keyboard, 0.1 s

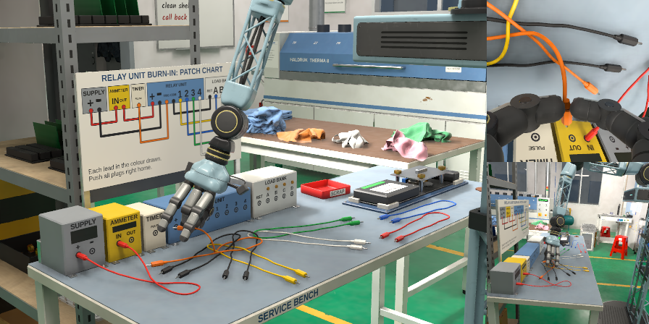R -137 489 1517, -37 92 -15, -31 -27 -91, 4, tips 0 -15 159, 30 95 176, 0 12 161, -30 95 176. Base. Camera 571, 0 21 98, 100 1 0

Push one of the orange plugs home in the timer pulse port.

> d13 f3 w24 k1 e6 x4
